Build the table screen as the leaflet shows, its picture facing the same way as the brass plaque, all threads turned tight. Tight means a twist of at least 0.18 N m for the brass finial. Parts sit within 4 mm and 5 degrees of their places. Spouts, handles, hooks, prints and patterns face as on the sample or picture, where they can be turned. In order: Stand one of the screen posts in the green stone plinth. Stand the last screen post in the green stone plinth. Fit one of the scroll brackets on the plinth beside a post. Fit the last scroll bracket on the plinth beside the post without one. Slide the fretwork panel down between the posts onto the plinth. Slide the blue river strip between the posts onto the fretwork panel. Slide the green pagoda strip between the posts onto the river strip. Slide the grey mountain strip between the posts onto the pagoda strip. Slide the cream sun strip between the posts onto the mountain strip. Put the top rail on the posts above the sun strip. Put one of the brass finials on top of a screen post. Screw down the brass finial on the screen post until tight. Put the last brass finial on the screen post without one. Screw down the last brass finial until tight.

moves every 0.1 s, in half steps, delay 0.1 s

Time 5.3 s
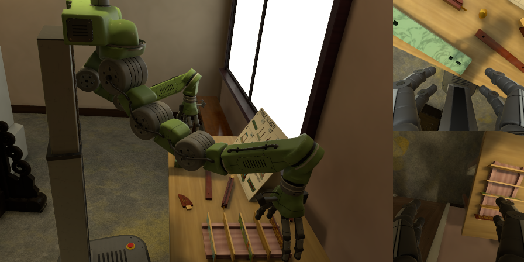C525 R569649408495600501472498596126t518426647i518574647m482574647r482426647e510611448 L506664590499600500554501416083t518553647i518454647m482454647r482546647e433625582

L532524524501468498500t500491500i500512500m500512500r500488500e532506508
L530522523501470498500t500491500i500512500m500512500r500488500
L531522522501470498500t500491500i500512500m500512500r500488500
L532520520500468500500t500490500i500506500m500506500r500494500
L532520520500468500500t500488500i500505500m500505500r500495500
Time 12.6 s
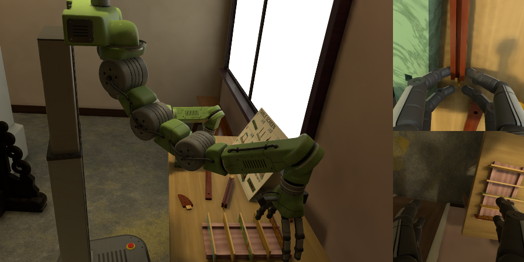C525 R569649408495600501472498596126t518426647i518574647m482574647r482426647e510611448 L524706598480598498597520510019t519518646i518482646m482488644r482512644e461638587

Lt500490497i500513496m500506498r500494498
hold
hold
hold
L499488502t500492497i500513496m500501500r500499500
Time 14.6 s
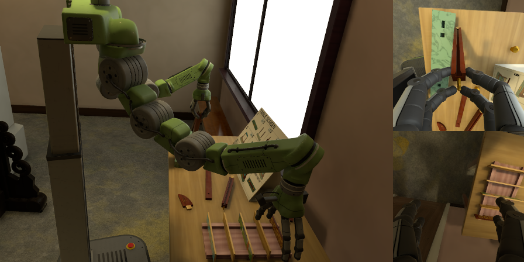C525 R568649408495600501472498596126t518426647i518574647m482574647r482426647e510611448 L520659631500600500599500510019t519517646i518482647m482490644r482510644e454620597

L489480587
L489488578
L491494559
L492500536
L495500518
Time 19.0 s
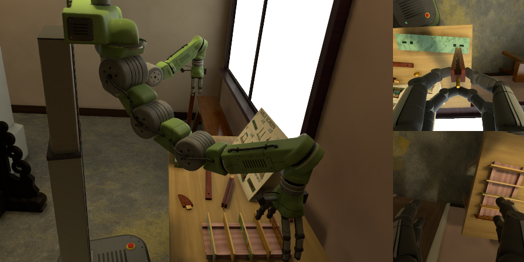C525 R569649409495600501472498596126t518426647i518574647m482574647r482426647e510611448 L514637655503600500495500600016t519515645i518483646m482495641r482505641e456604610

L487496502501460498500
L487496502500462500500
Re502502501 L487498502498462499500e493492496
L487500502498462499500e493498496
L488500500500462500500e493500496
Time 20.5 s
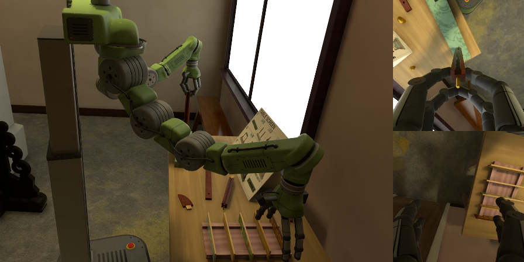C525 R569649408495600501472498596126t518426647i518574647m482574647r482426647e510611448 L506638655502600505410500544016t519515645i518483646m482495641r482505641e450607607

L488506498501462498500e494506494
L488506498501462498500e494508494
L489508499500466500500e497508496
L492510498500472500500e499506497
L494518499500484500500
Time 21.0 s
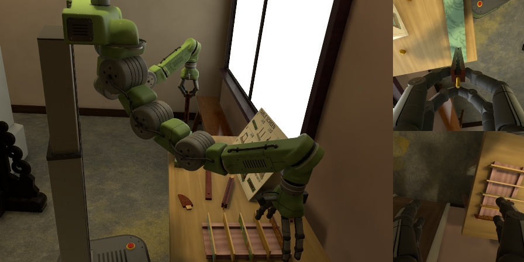C525 R568649408495600501472498596126t518426647i518574647m482574647r482426647e510611448 L504640654501600507401500512016t519515645i518483646m482495641r482505641e449609605

L496524500500494500500
L497518501
hold
hold
hold
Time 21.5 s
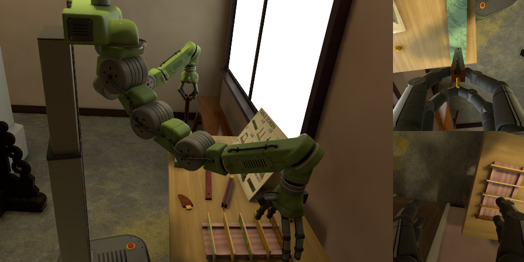C525 R569649409495600501472498596126t518426647i518574647m482574647r482426647e510611448 L503644654500600507400500507016t519515645i518483646m482495641r482505641e448612605

L497502501503500499500
L497506501505500498500
hold
hold
hold
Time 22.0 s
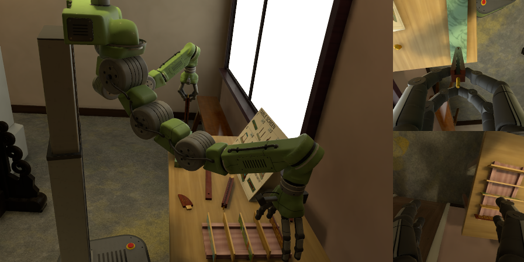C525 R569649408495600501472498596126t518426647i518574647m482574647r482426647e510611448 L503645654501600509400500507016t519515645i518483646m482495641r482505641e448614604

hold
hold
L497500501
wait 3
L496500498
L496502498500498500500e497496496
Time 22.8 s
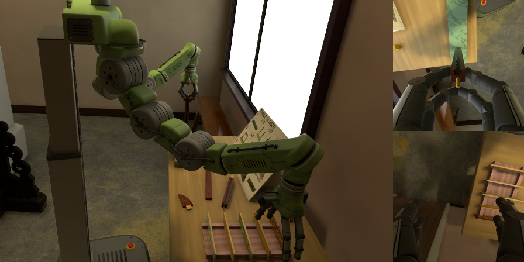C525 R569649408495600501472498596126t518426647i518574647m482574647r482426647e510611448 L503645654501600509400500507016t519515645i518483646m482495641r482505641e448614604

L498504499e497496496
L497506501e498500499
L497508501e498506499
L496508503e498506499
L497506501e500506500
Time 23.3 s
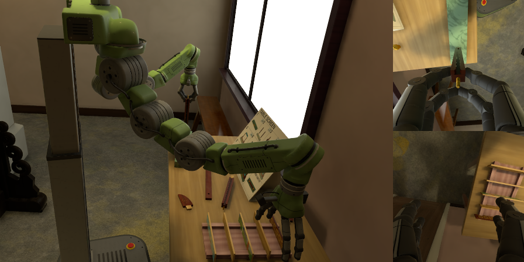C525 R568649408495600501472498596126t518426647i518574647m482574647r482426647e510611448 L503647653501600510400500506016t519515645i518483646m482495641r482505641e447614603

Le500506500
hold
hold
L496514503
L496520503e497510496
L497526501500500500500e496510495
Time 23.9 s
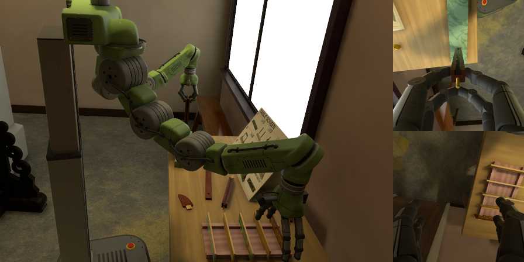C525 R568649408495600501472498596126t518426647i518574647m482574647r482426647e510611448 L503647653501600509400500506016t519515645i518483646m482495641r482505641e448615603

L496532503e494514494
L496538503e496520495
L496542503e496522495
L496546503
L495544502
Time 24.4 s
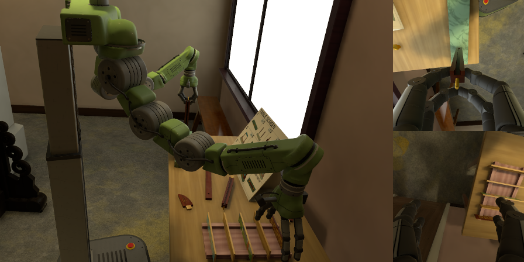C525 R568649408496600501472498596126t518426647i518574647m482574647r482426647e510611448 L504650653502600510400501506016t518514644i518482646m482495641r482505641e447616603

L495542502
L495538502
L495532502
hold
hold
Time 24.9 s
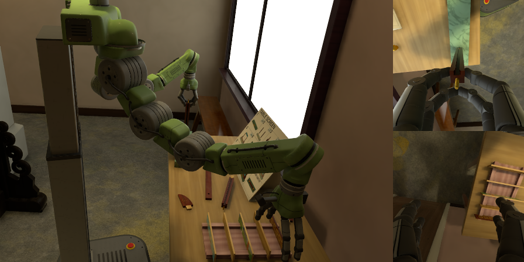C525 R568649408496600501472498596126t518426647i518574647m482574647r482426647e510611448 L504653654502600509400502506016t518514644i518482646m482495641r482505641e447618603

L493522501
L493516501
L493510501
L493506501t500476488i500538479m500525484r500474484
L494504499t500491497i500515496m500510496r500490496
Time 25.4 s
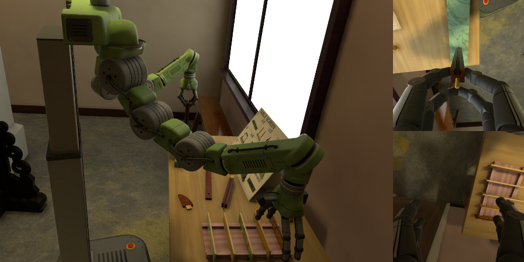C525 R569649409495600501472498596126t518426647i518574647m482574647r482426647e510611448 L504653654501600509400501506016t519514645i518482646m482495641r482505641e447617603

Lt500500499i500500501m500500501r500500501
Lt500501500i500499500m500499500r500501500
Lt500501499i500499499m500499499r500501499
Lt500501500i500499499m500499499r500501499
Lt500505500i500496499m500493500r500507500
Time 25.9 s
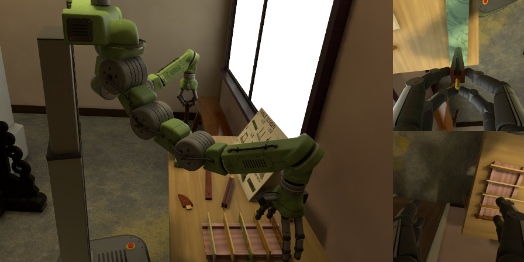C525 R569649408495600501472498596126t518426647i518574647m482574647r482426647e510611448 L503653653501600509400500506021t518517645i518480646m482493642r482507643e446617602

Lt500508501i500495500m500488502r500512502
Lm500487503r500513503
Lt500502501i500499500m500490503r500510503
L496498503t500503501i500497500m500491502r500509502
L496490503i500498501m500493502
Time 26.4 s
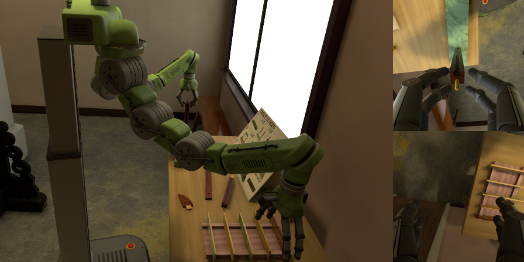C525 R568649408495600501472498596126t518426647i518574647m482574647r482426647e510611448 L503653653501600510400500506033t518524646i518475646m482479645r482521645e446618602

L499478502r500505501
L499460502
L497446501m500499500
L496452500
L497468501
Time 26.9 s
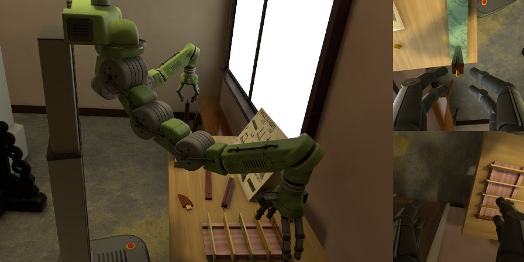C525 R569649408495600501472498596126t518426647i518574647m482574647r482426647e510611448 L503644653501600510400500506037t518526646i518473647m482473647r482527647e447612603

L496484503
hold
L497500501
hold
L498500504
L500494516498500499500
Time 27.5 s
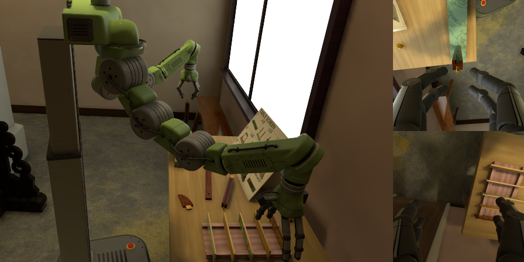C525 R569649409495600501472498596126t518426647i518574647m482574647r482426647e510611448 L503642653501600510400500506037t518526646i518473647m482473647r482527647e447609603

L505488532
L525486555493498501500
L546488571490498501500e556454565
Re502500501 L565500572491498500500e566448568
L571514562491498500500e564466562
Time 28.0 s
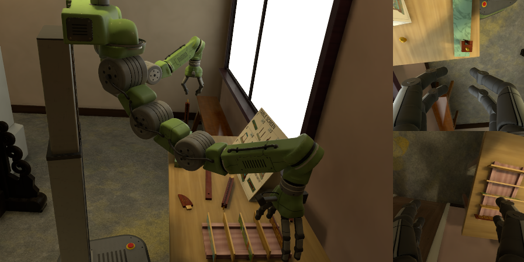C525 R568649408495600501472498596126t518426647i518574647m482574647r482426647e510611448 L510639665500600504400499505037t518527646i518473647m482473647r482527647e455603612

L558520541e552486547
L537514525499500497500
L515508510
hold
L498500499
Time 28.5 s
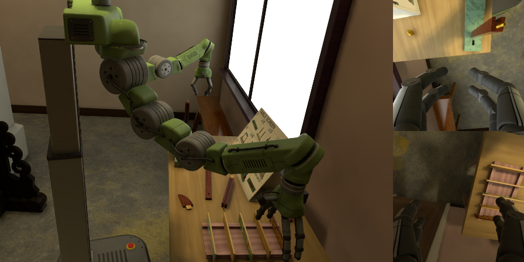C525 R569649409495600501472498596126t518426647i518574647m482574647r482426647e510611448 L522643673499600500400499504037t518527646i518473647m482473647r482527647e466598623

hold
B500501500
B496507500
B490520500
L491500504498500499500 B482534501
